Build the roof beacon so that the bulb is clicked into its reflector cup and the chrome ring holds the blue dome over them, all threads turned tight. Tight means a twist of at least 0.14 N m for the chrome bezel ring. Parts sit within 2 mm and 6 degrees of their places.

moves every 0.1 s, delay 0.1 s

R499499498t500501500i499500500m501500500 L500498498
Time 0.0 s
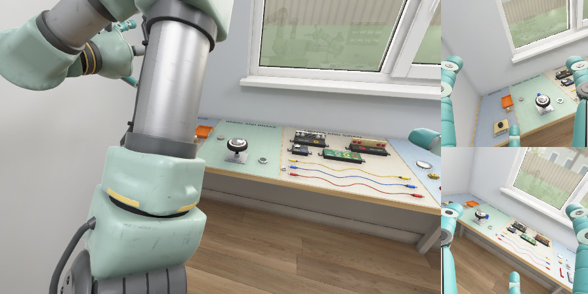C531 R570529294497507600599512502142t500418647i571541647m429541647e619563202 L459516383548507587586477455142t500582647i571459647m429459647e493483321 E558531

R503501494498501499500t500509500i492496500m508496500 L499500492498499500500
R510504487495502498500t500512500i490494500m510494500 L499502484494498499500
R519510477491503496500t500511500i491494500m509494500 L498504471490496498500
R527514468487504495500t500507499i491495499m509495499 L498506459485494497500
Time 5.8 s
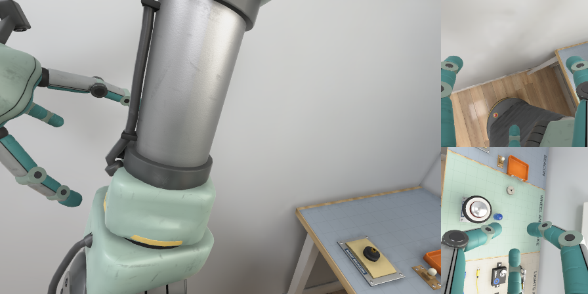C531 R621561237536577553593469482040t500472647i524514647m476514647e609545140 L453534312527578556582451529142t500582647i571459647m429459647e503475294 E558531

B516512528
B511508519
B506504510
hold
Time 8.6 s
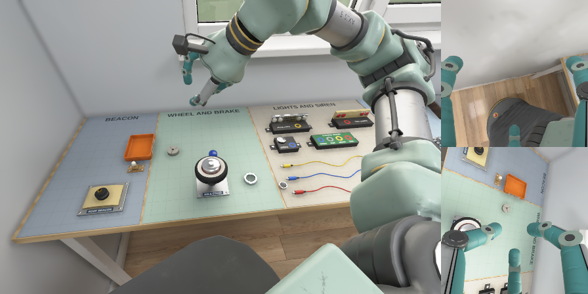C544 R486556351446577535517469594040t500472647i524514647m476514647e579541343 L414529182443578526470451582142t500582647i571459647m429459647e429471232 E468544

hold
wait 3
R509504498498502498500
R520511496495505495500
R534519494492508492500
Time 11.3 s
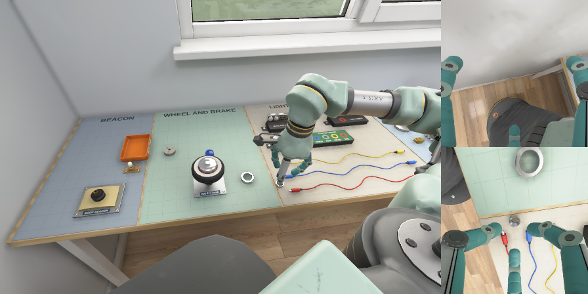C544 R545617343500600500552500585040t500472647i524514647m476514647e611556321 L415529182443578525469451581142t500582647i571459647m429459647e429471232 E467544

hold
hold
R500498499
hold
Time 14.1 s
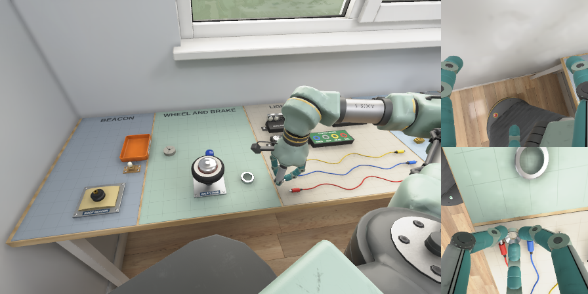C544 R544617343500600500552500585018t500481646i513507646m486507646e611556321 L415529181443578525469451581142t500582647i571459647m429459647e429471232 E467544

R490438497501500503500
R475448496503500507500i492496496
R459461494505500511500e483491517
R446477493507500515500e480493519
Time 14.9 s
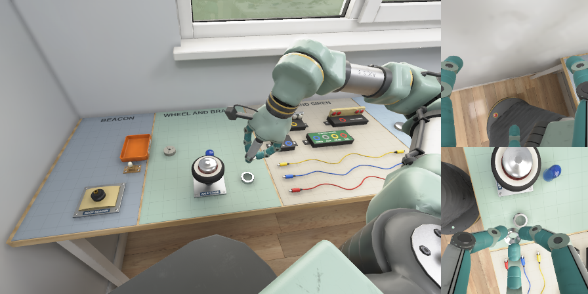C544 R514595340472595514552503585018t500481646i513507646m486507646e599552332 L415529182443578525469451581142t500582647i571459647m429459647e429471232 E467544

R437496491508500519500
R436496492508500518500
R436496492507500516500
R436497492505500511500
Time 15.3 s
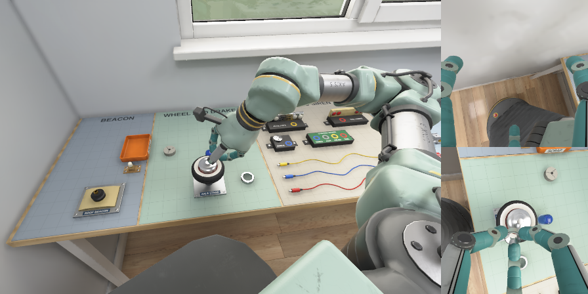C544 R491593338453585523551506586018t500481646i513507646m486507646e585555342 L415529182443578525469451581142t500582647i571459647m429459647e429471232 E467544

R436498492
R435498492499500499500i492497496m507497497
R434499493497500493500
R434500493494500487500
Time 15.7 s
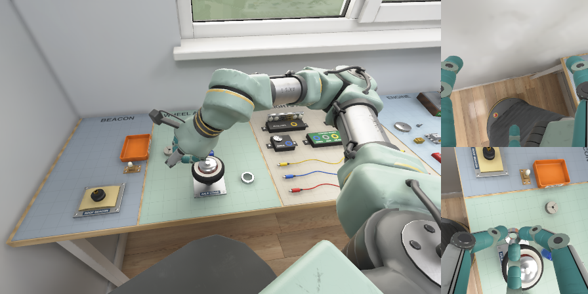C544 R468593336452585522551506586018t500481646i513508646m486508646e559556351 L415529181443578525469451581142t500582647i571459647m429459647e429470232 E467544

R434501493493500484500
R434501493492500483500
R435501493492500482500
R435501493492500482500
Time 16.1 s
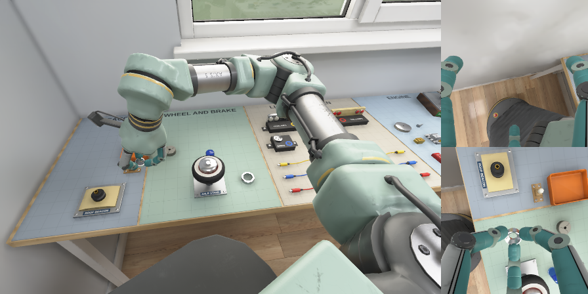C544 R445595334471595513552504585018t500481646i513508646m486508646e527549351 L415529181443578525469451581142t500582647i571459647m429459647e429470231 E467544

R436502493493500483500
R439503494493500484500
R444504495494500486500
R454510496495500488500
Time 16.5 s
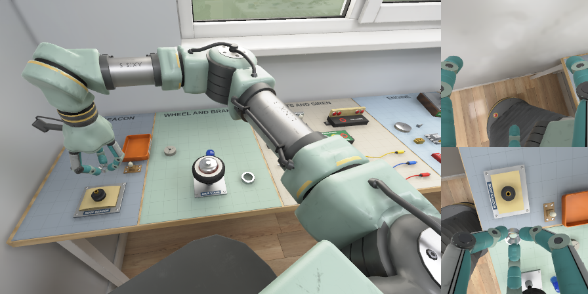C544 R423596332492600504552501585018t500481646i513508646m486508646e498543340 L415530181443578525469451581142t500582647i571459647m429459647e430470231 E467544

R466519497496500492500
R479529499498500495500
R491535500
R498534501
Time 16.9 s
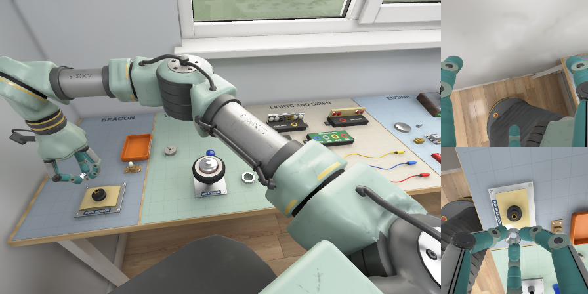C544 R414604331500600500552500585018t500481646i513508646m486508646e486545332 L415530181443578525469451581142t500582647i571459647m429459647e430470231 E467544

R501530500
R501521500
hold
hold
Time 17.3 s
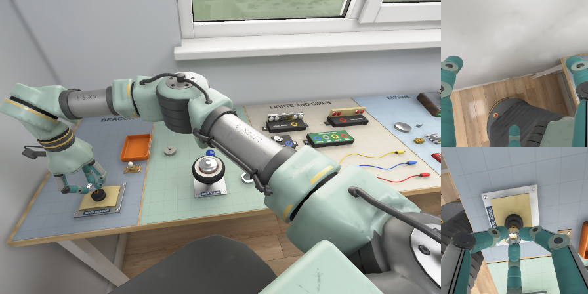C544 R414614331500600500552500585018t500481646i513508646m486508646e484552332 L415530181443578525469451581142t500582647i571459647m429459647e430470231 E467544

hold
hold
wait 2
R503499500t500506497i492497497m508497497
hold
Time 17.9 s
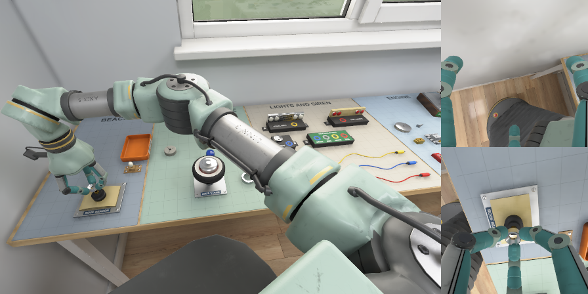C544 R414615331500600501552500585018t500481646i513508646m486508647e484553332 L415530181443578525469451581142t500582647i571459647m429459647e430470231 E467544

hold
hold
R502499499i492495496m509496496
R501503499
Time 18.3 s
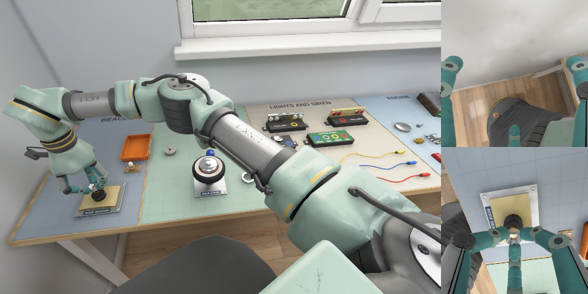C544 R414615331500600501552500585018t500482645i513509647m486509647e485553332 L415530181443578525469451581142t500582647i571459647m429459647e430470231 E467544

R501507499
R500509499
R501508499
R501507500
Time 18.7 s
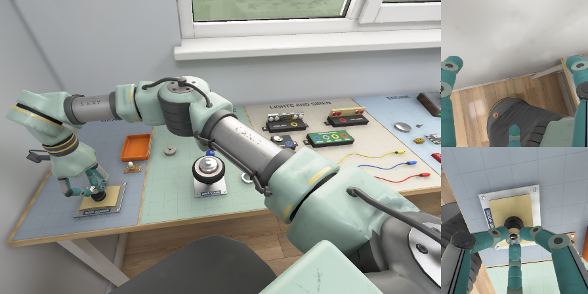C544 R414618331500600500552500585018t500482645i513509647m486509647e484555332 L415530181443578525469451581142t500582647i571459647m429459647e430470231 E467544

R502506500
R502504500
hold
hold
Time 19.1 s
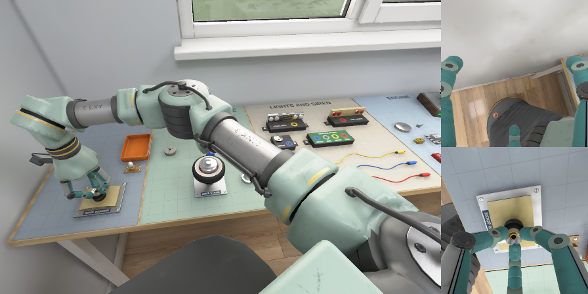C544 R414620331500600501552500585018t500482646i513509647m486509647e484556332 L415530181443578525469451581142t500582647i571459647m429459647e430470231 E467544

Rt500504499i493497497m507497497
Rt500501499i498499499m502499499
Rt500499500i501500500m499500500
Rt500498500i502501500m498501500
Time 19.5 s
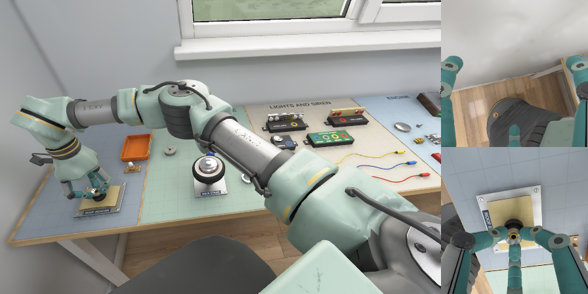C544 R414620331500600501552499585020t500480646i514509647m485509647e484556332 L415530181443578525469451581142t500582647i571459647m429459647e430470231 E467544

Rt500497500i503502500m497502500
Rt500496500i503502500m496502500
Rt500496500i506503500m495503500
R501498499t500498501m496502500
hold
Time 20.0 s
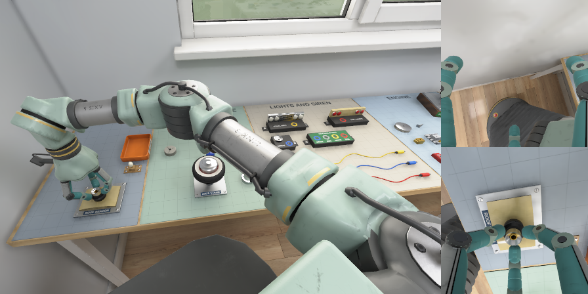C544 R414620331500600501552500585030t500476646i519512647m481512647e484556332 L415530181443578525469451581142t500582647i571459647m429459647e430470231 E467544

hold
R501497500t500501500i499499500m501499500
R501487500m501499500
R503477502t500501500
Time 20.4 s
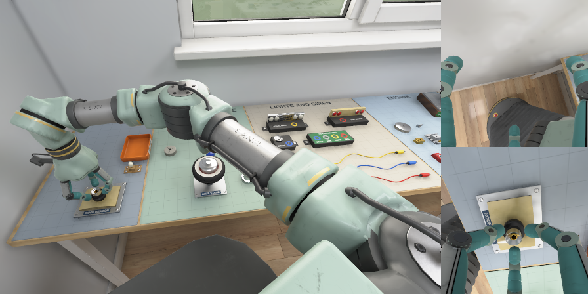C544 R414619331500600501552500585031t500476647i520512647m480512647e484555332 L415530181443578525469451581142t500582647i571459647m429459647e430470231 E467544

R509472516
R517475533e515488511
R524483547499501500500
R526491554
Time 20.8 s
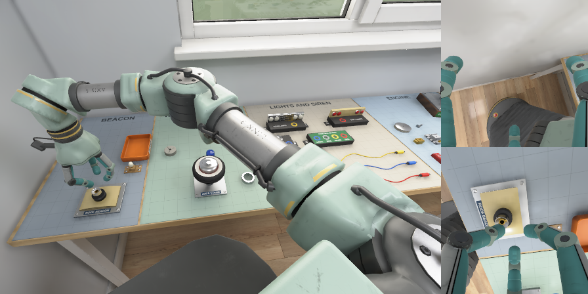C544 R418611341500600500552500585030t500477647i520512647m480512647e489551336 L415530181443578525469451581142t500582647i571459647m429459647e430470231 E467544

R526500553
R524506548
R518513533
R511517519 L501499499
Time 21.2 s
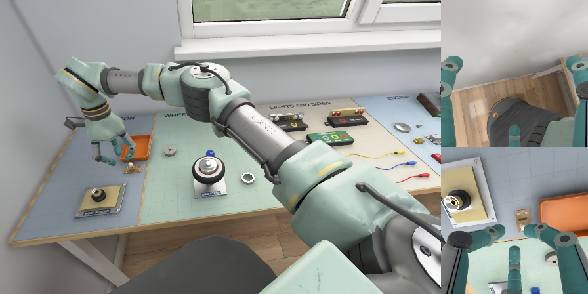C544 R426612357500600499553500585030t500477647i520512647m480512647e493551338 L415530181443578525469451581142t500582647i571459647m429459647e429470231 E467544

R504513507
R502506502
hold
hold
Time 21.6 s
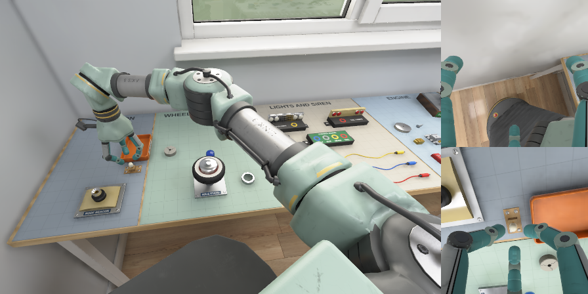C544 R427616360500600500553500585030t500477647i520512647m480512647e495553339 L415530181443578525469451581142t500582647i571459647m429459647e429470231 E467544

R502506498t500504500i496498500m504498500
R502514497t500503499i496497498m504497498
R502518497t500503500i497498500m503498500
R501516498t500503499i496498499m503498499
R501511499t500506498i493496497m507496497
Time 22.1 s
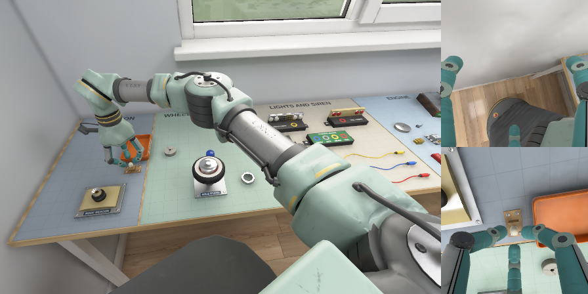C544 R428621359500600500553500585022t500480646i516509646m484509646e495557340 L415530181443578525469451581142t500582647i571459647m429459647e429470231 E467544

R501505499t500504500i496498500m504498500
hold
Rt500502501i499499502m501500502
Rt500504501i497498501m503498501
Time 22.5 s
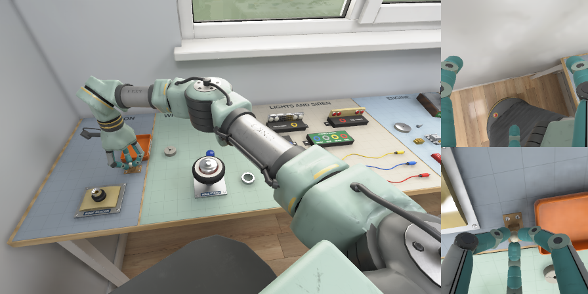C544 R427624359500600500553500585013t500485646i512507646m488507646e495558339 L415530181443578525469451581142t500582647i571459647m429459647e429470231 E467544

Ri496498500m504498500
R501499499t500500499i498499499m501499499
R501497499t500504497i493496496m506496496
R501488499t500509495i489493493m511494493
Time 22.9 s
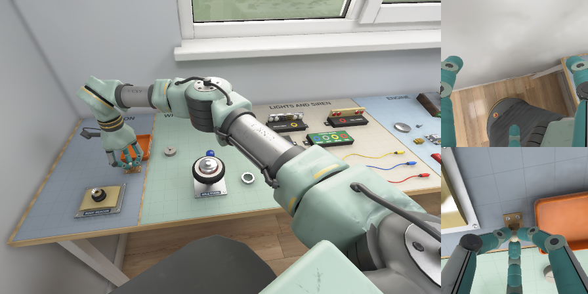C544 R427623359500600500553500585010t500487647i511506647m489507647e495558340 L415530181443578525469451581142t500582647i571459647m429459647e429470231 E467544

R500475497t500511495i487492492m514493492
R495465485i487493492
R488462471m512493493
R480467456
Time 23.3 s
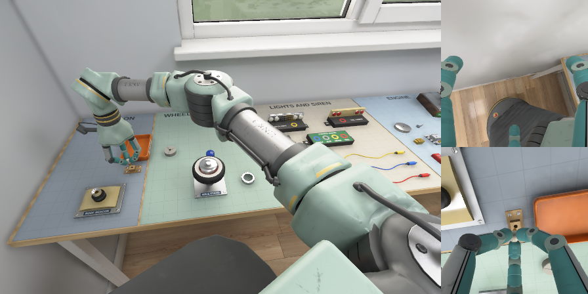C544 R426615356500600500553500585007t500488646i510506646m490506646e494551339 L415530181443578525469451581142t500582647i571459647m429459647e429470231 E467544

R476474448e480490485
R474482445
R477491448
R483501462
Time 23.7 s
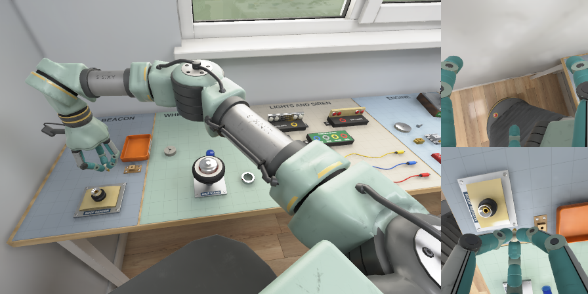C544 R419607341500600500553500585007t500488646i510506646m490506646e489548335 L415530181443578525469451581142t500582647i571459647m429459647e430470231 E467544

R491511476
R497511490
hold
R501501500
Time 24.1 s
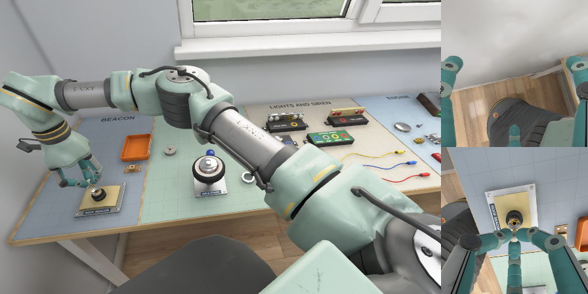C544 R414609331500600500553500585007t500488646i510506646m490506646e484550332 L415529181443578525469451581142t500582647i571459647m429459647e430470232 E467544

hold
hold
R502504499
R502509500
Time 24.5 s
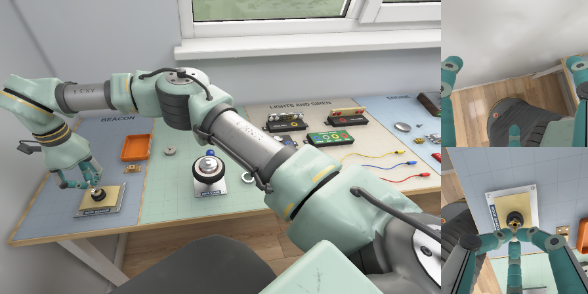C544 R414610331500600500553500585007t500488646i510506646m490506646e484550332 L415529181443578525469451581142t500582647i571459647m429459647e430470231 E467544

R502512500
R502511500
R502510500
R502508500
